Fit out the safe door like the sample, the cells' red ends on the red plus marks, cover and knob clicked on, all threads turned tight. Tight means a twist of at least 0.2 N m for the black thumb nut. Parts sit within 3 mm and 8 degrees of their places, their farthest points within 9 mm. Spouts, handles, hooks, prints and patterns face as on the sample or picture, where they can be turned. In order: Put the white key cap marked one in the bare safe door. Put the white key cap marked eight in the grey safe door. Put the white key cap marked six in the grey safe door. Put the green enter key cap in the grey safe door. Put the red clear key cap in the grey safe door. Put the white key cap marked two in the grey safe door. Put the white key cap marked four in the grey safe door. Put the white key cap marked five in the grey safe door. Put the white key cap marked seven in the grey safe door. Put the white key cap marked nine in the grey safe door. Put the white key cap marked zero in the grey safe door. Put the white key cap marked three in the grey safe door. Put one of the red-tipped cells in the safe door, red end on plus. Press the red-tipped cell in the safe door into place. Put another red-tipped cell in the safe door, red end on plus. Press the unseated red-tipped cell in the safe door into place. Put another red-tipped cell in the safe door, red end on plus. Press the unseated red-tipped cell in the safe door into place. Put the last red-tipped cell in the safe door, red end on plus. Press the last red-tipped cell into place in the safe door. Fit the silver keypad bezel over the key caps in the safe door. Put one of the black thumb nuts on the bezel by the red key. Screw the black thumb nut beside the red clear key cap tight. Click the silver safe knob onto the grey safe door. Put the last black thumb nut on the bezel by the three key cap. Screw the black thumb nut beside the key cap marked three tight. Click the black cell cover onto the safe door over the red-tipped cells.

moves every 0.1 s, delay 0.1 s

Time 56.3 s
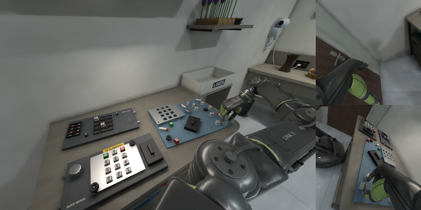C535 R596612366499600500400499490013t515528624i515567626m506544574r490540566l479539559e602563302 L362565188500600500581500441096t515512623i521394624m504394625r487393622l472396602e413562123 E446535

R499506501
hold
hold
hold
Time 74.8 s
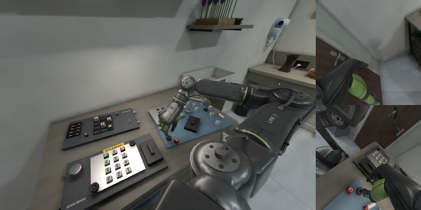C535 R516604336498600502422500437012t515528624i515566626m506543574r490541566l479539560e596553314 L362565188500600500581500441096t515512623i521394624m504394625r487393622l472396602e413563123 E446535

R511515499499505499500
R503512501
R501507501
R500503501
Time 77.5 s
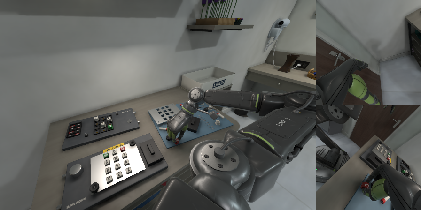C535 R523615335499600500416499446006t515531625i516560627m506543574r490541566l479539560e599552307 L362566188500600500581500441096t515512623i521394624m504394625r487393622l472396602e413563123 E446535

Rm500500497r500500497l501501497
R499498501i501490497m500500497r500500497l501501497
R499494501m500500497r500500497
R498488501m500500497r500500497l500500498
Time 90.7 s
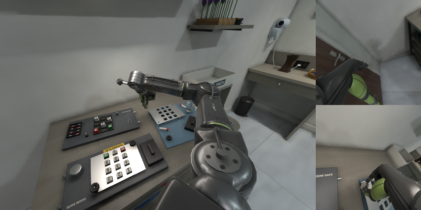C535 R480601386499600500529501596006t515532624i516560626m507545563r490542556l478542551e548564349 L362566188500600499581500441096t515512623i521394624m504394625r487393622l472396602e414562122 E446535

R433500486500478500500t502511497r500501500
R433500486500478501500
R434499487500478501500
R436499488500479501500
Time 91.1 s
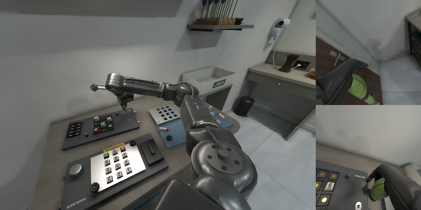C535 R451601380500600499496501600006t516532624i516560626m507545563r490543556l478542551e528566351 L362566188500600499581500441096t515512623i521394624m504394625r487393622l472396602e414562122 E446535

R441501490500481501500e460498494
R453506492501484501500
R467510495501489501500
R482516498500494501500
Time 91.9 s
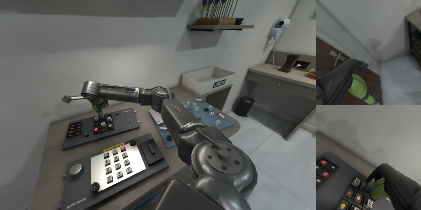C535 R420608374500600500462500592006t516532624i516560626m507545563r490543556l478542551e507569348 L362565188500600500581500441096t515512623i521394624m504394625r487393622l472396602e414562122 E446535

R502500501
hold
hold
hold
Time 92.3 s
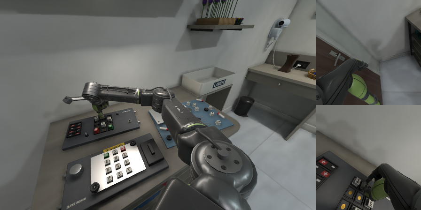C535 R420609374499600500462500592006t516532624i516560626m507545563r490543556l478542551e507569348 L362565188500600500581500441096t515512623i521394624m504394625r487393622l472396602e414562122 E446535

hold
R503499500
hold
R503499500
hold
R501499500
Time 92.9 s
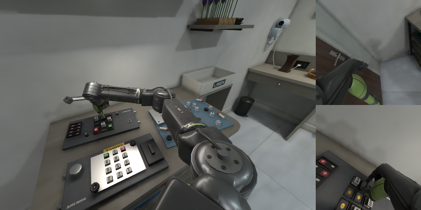C535 R421609374499600500462500592006t516532624i516560626m507545563r490543556l478542551e508569348 L362565188500600500581500441096t515512623i521394624m504394625r487393622l472396602e414562122 E446535

hold
R501499500
R502500500
R502502500
R501505500
R501505501
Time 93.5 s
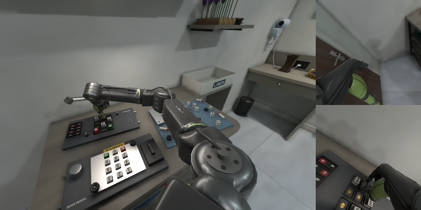C535 R421610374499600499462500592006t516532624i516560626m507545563r490543556l478542551e508570348 L362565188500600500581500441096t515512623i521394624m504394625r487393622l472396602e414562122 E446535

hold
hold
Rt502509497i501491497
Rt500503499i500496499
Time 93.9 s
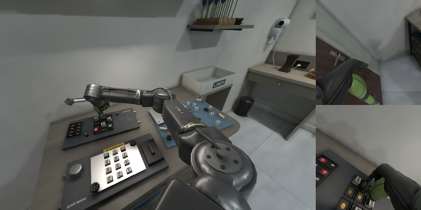C535 R421611375499600500462500592006t516532624i516560626m507545563r490543556l478542551e508570348 L362565188500600500581500441096t515512623i521394624m504394625r487393622l472396602e414562122 E446535

Rt500499500i500501500
Rt500497500i500503500
Rt500496500i500505500
hold
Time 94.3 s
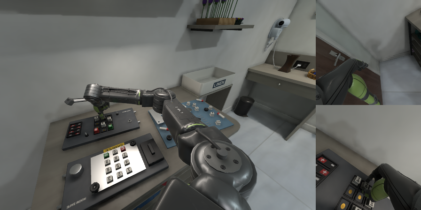C535 R421611375499600499462500592010t516529624i516562626m507545563r490543556l478542551e508570348 L362565188500600500581500441096t515512623i521394624m504394625r487393622l472396602e414562122 E446535

Rt499500500i500503500m500499503r500499502l500499502
Ri499502500r500499504l500499503
Ri499501500m500499507r500497505l501497504
R501497499r500499506l501499505
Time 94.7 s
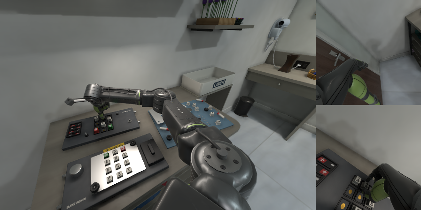C535 R421611375499600499462500592012t515528624i515566626m507544566r490541559l478541553e508570348 L362565188500600500581500441096t515512623i521394624m504394625r487393622l472396602e414562122 E446535

R501493499l500500503
R501487500m499500502r500501503l500500503
R502483501m499500502r500500502
R508483503500501501500m500500502l500500502
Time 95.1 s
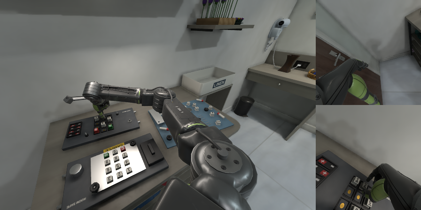C535 R421608375499600500462500592012t515528624i515566626m506543571r490541564l479539558e508569348 L362565188500600500581500441096t515512623i521394624m504394625r487393622l472396602e414562122 E446535

R517486505500503501500m500500502r500500501
R532491511499507501500m500500502
R545496515499510502500
R558499519499512502500e550498506
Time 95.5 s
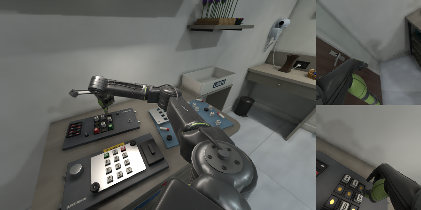C535 R430603378498600499469500595012t515528624i515566626m506543574r490541566l478539559e514567350 L362566188500600500581500441096t515512623i521394624m504394625r487393622l472396602e414562122 E446535

R566499521499513502500e557496503
R569499522499514503500e559495499
R570500520499514503500
R570499519500515502500
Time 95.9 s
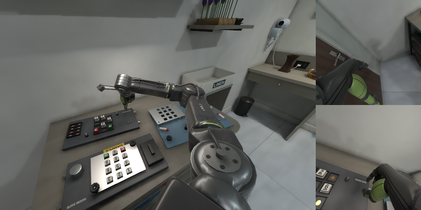C535 R458604387493600499488500599012t515528624i515566626m506543574r490541566l478539559e537567351 L362566188500600500581500441096t515512623i521394624m504394625r487393622l472396602e414562122 E446535

R570498519500515502500
R570499518500514503500
R570499517500514503500
R570498517500514503500
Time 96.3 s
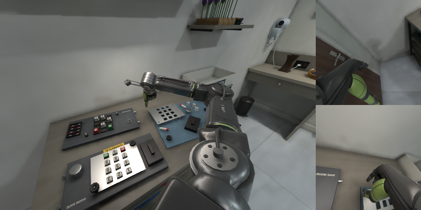C535 R488603395489599501510500600012t515528624i515566626m506543574r490541566l478539559e561563345 L362566188500600500581500441096t515512623i521394624m504394625r487393622l472396602e414562122 E446535

R570498516500515503500
R570499515501515502500
R570500514501514502500e535490471
R571499513501514502500
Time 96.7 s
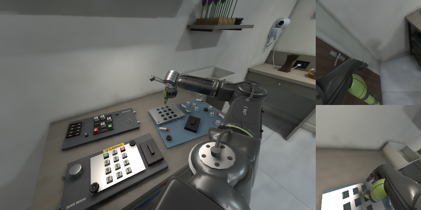C535 R518603402485599505531500595012t515528624i515566626m506543574r490541566l478539559e579557333 L362565188500600500581500441096t515512623i521394624m504394625r487393622l472396602e414562122 E446535

R571499513501515503500
R568499512501514502500
R564499510501513502500
R553502508501511501500
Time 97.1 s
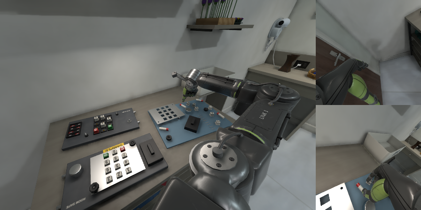C535 R547603407483598509550501587012t515528624i515566626m506543574r490541566l478539559e590553322 L362565188500600500581500441096t515512623i521394624m504394625r487393622l472396602e413562122 E446535

R541506506501509501500
R524511503501505500500
R512515501501503500500
R503512501
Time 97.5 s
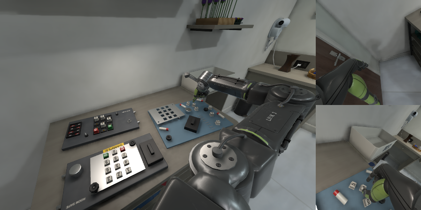C535 R563607409482598513559501581012t515528624i515566626m506543574r490541566l478539559e594552316 L362565188500600500581500441096t515512623i521394624m504394625r487393622l472396602e413562122 E446535

R500507501
R498503500
hold
hold
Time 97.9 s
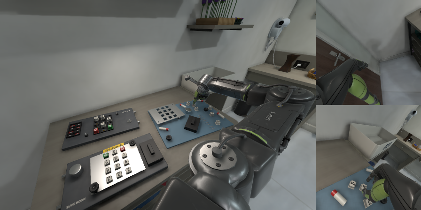C535 R564610409482598513560500580012t515528624i515566626m506543574r490541566l478539559e594552316 L362565188500600500581500441096t515512623i521394624m504394625r487393622l472396602e413562122 E446535

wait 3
R497499500
hold
hold
R499500500t500499500
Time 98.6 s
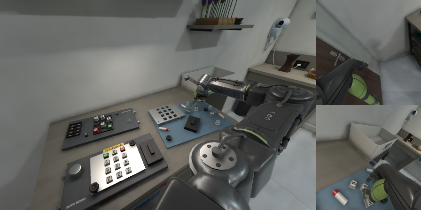C535 R563610409482598513560500580012t515528624i515566626m506543574r490541566l478539559e594552316 L362565188500600500581500441096t515512623i521394624m504394625r487393622l472396602e413562122 E446535

R499503501
R499507501500501500500
R499509500
R499509500
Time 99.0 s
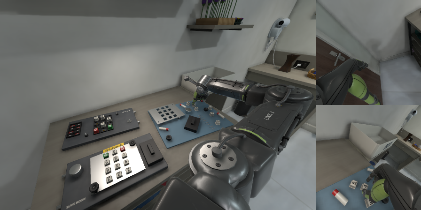C535 R563612410482597513560500580013t515527624i515566626m506543574r490541566l478539559e594552317 L362565188500600500581500441096t515512623i521394624m504394625r487393622l472396602e413562122 E446535

R500506500
hold
hold
R499499500
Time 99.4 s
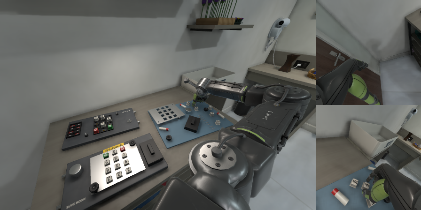C535 R563614410482597513561500580013t515527624i515566626m506543574r490541566l478539559e593552317 L362565188500600500581500441096t515512623i521394624m504394625r487393622l472396602e413562122 E446535

Rt500505500i501493500
hold
Rt500505500i501493499
Rt500501500i500497499
Rt501505499i501493498m500500499
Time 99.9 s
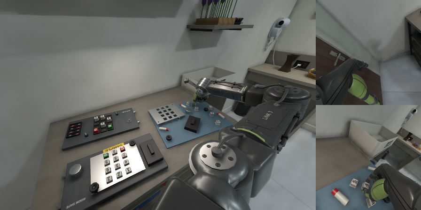C535 R563614410482597513561500580007t515530625i516561626m506543574r490541566l478539559e593552317 L362565188500600500581500441096t515512623i521394624m504394625r487393622l472396602e413562122 E446535

Rt501509497i501490497m500500497r500500497l501500498
R499499500t501512496i502488496
R499496500m500500497r500500497l501500497
R499491500t501512497i502488496m500500497r500500497
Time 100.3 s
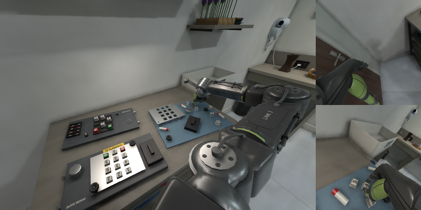C535 R563614410482597513561500580005t515531624i516559625m506544572r490541563l479539558e593552317 L362565188500600500581500441096t515512623i521394624m504394625r487393622l472396602e413562122 E446535

R497483500m500500497l500500498e501502499
R492477499m500500497r500500497l500500498e501502499
R480474496500502500500e497503505
R467476493499504500500m500500497r500500497l500501498e493501510
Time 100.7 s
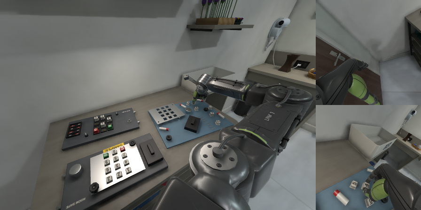C535 R562608409482597513561500580005t515531624i516559625m506544568r490541560l479540555e594553317 L362565188500600500581500441096t515512623i521394624m504394625r487393622l472396602e413562122 E446535

R452483490500505499500e486503519
R440492487500506499500m500500497r499501498l500501498e480508526
R432497485500506500500
R429499483500507500500
